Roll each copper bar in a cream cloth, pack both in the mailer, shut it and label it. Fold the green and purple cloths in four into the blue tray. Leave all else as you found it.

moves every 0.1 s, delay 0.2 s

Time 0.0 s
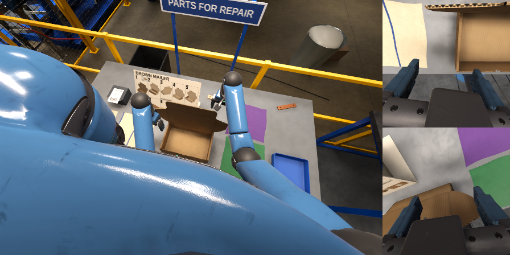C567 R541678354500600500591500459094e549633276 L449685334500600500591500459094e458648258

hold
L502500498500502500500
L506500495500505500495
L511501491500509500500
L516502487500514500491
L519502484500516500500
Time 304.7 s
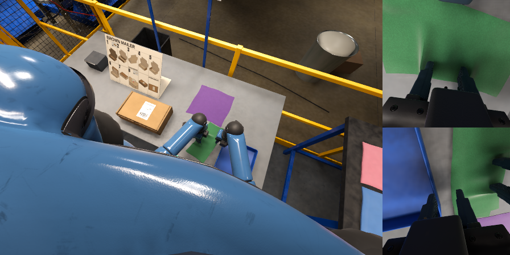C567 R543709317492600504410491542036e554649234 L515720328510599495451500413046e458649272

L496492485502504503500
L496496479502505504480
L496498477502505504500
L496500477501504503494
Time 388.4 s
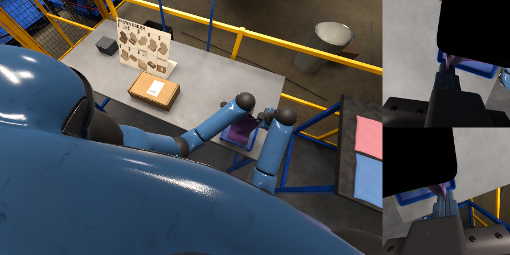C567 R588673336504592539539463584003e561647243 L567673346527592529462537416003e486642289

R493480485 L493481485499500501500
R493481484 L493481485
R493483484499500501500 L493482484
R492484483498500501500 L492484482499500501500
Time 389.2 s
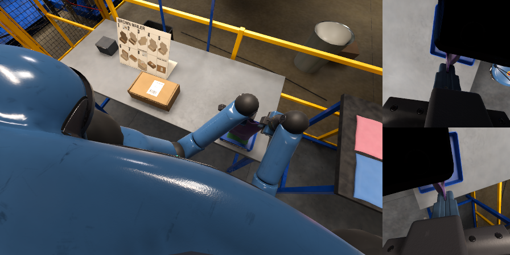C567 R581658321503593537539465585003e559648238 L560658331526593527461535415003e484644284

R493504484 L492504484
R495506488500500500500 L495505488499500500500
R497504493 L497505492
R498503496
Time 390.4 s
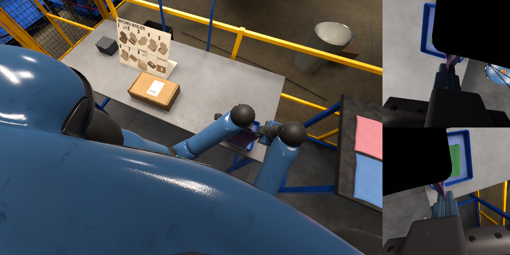C567 R577659312503593536540466585003e556649228 L556659322525593526461534415003e479646279

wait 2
R500503500 L499503500
R500507501 L500507500
R501510502500499499500 L500510501500500501500
R502511503 L501512502
R502509505 L502509504
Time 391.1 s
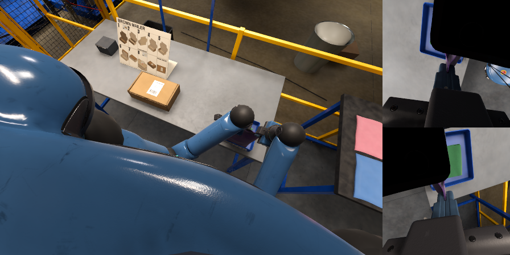C567 R577661312503593535539466586003e555649228 L556661322525593526461534415003e478646279

R503506507 L503505506
R504503510 L504503510
R506501512 L505502513
R507501513 L506501514
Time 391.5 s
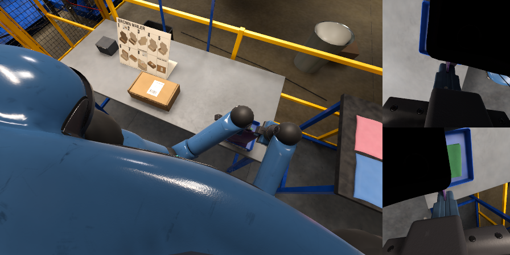C567 R579664315503593535539466586003e555649227 L557664324525593526461534415003e478646279

R506502514 L507501514
R506502513 L506502513
R506501512 L505501512
R505501512 L505501512
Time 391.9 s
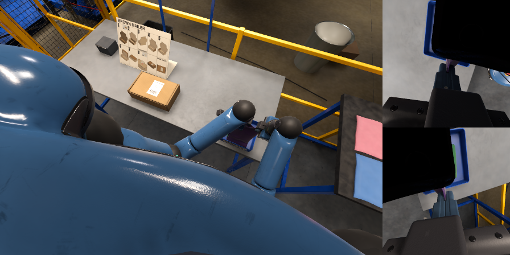C567 R581665321503593535539466586003e557649233 L560665330525593526461534415003e481645282

R505501512 L505502511
R505502512 L506502511
R505502512 L506502512
R505503511 L505503512
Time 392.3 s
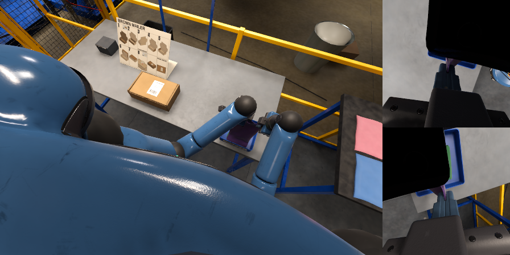C567 R584666326503593535539466586003e559648238 L562666335525593526461534415003e483644284

R505504511 L505503512
R505504510 L504504510
R504503508 L503504508
R503502506 L503502506
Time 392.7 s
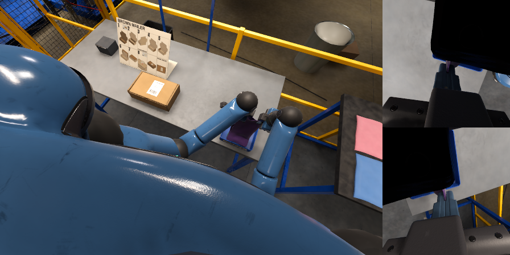C567 R586668331503593535539466586003e560647242 L565668341525593526461534415003e486642287

R502501504 L502501504
hold
R500500500
hold
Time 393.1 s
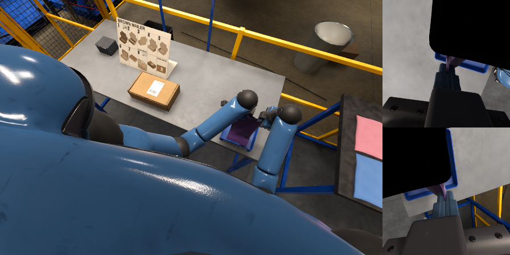C567 R587669334503593535539466586003e561647244 L566669343525593526461534415003e487642288

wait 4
R499500499
hold
L500499499
R500499500
hold
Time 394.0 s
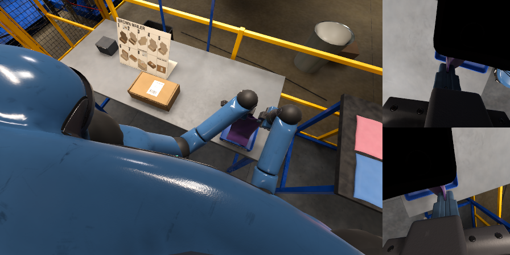C567 R587669333503593536539466586003e561647244 L566669343525593526461534415003e487642289

L500500500
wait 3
R501500503 L501500502
R502500505 L502500505
R504501508501500500500 L504501508
R505502510 L505503510
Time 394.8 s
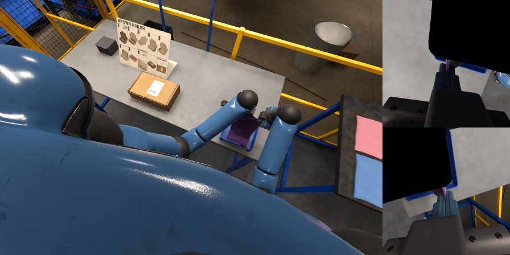C567 R587669334503593536539466586003e561647245 L566669343525593526461534415003e487642289

R504504510 L505505510
R504507509 L504507509
R503510507 L502510507
R503511506 L502511506500500499500
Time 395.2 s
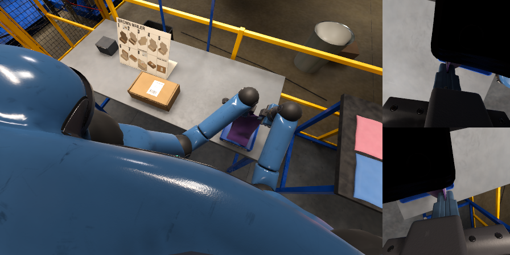C567 R589670338503593536539465586003e562646247 L568670347525593526461534415003e489640291

R503512506 L503512506
R503512507 L503512507
R503512506 L503511507
R503511506501500500500 L503511506
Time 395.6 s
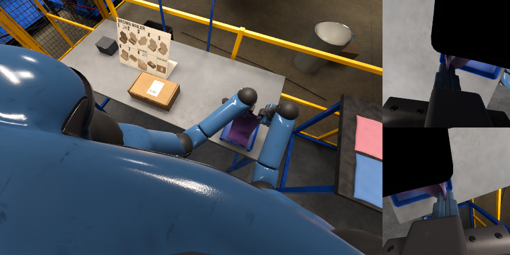C567 R591675341503593536539465586003e563646249 L569675351525593526461534414003e490640292

R503510506 L503511506501500500500
R503510506 L502510506
R503511506501500499500 L502510506501499499500
R503511506 L503511507
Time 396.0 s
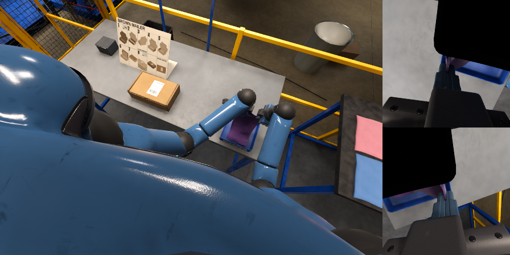C567 R592680344503593537539465585003e563645249 L571681353525593526461535415003e491639293

R502511506 L503511507501500500500
R503510507501500500500 L503510506
R503509506 L503509506501500499500
R502508505501500499500 L502508505
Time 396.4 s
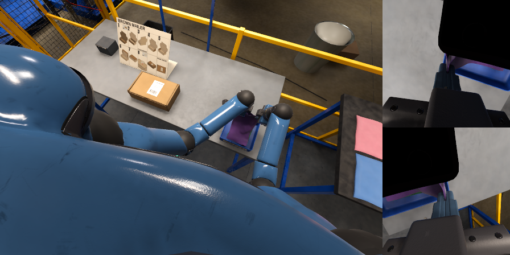C567 R593685347504593538538464585003e564645251 L572685357526593528462536415003e492638294

R501506503 L501506503
R500503502 L501503502
R500501501
hold
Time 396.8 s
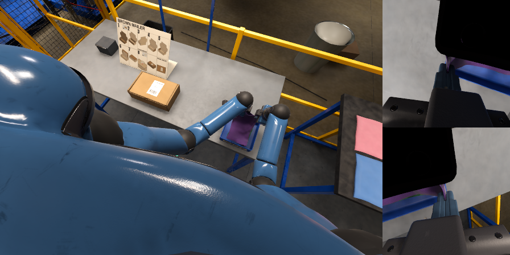C567 R594689349504592539538462585003e564645252 L573689359526592529462537415003e492638295

hold
hold
R499501497 L499501498
R498503495501500500500 L498503495501501500500
R497505492 L496505492502501500500
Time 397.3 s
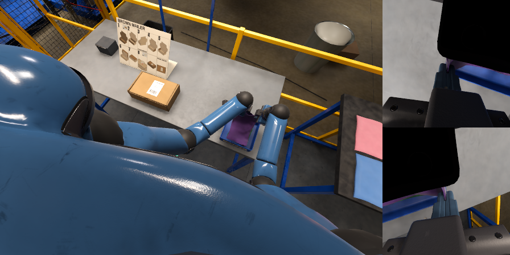C567 R594690350504592539538462585003e564644252 L573690359526592529462537415003e493637296

R496506489501501500500 L495506490
R495506488502501499500 L495506488501500499500
R494505488 L494505488502500499500
R494504487501500500500 L494504488
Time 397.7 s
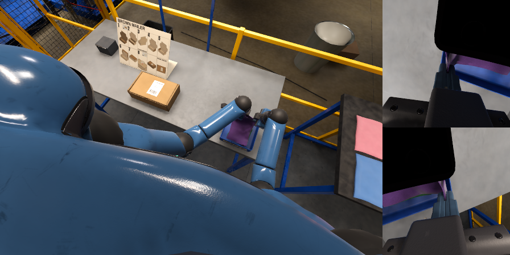C567 R593692346505591541539461584003e563646248 L571692355527591530461539416003e490639293

R494504487502500499500 L494504487502500499500
R494505487502500499500 L494505487
R494505488 L495505488502500499500
R495506489502500499500 L495506488
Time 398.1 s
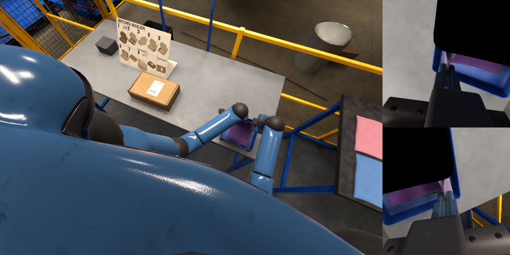C567 R590694340506590543538458582003e560648241 L569694350528590533462542418003e485642288

R495508489502500499500 L495508488502500499500
R495509489502500499500 L496508490502500499500
R496508490502500499500 L495509490502500499500
R496509490502500499500 L496509490502500499500
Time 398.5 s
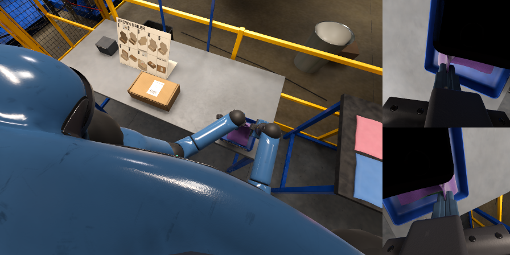C567 R588697335507589545538456581003e558649234 L567697345529589535463545419003e481645284

R496510490502500499500 L496510490502500499500
R496510490502500499500 L496510491
R496511491 L495510491501500500500
R496511492502500500500 L496511491502500499500
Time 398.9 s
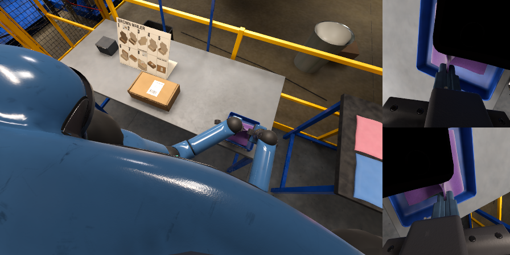C567 R586702331509587548537452580003e555649228 L565702340531587538463548420003e477646281

R496512492 L497512492
R497512492501500499500 L496512493501500499500
R497512493501500499500 L497512493501500500500
R497512494 L497512493501500500500
